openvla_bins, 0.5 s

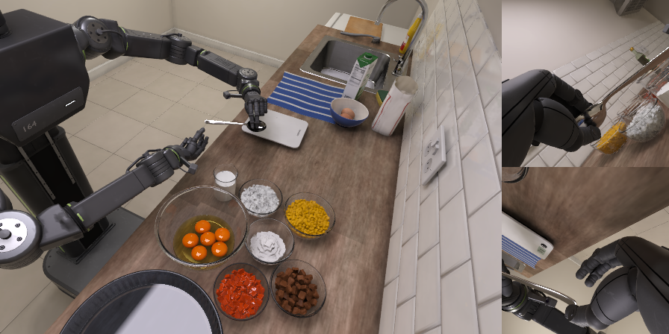R -142 -95 829, 47 -81 36, -4 38 92, 30, tips 12 18 104, 20 61 105, 5 61 105, -8 34 55, -18 33 50. L 12 -131 868, 13 99 -6, -16 8 98, 1, tips 13 -31 105, 20 -44 105, 6 -44 106, -8 -36 47, -18 -35 42. Camera 664, 10 -68 -73

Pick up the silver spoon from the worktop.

129 121 131 145 130 130 96 128 128 128 128 128 128 128 128 128 128 128 128 128 128 128 128 129 113 99 153 140 1 128 127 128 128 128 128 128 128 128 128 128 128 128 128 128
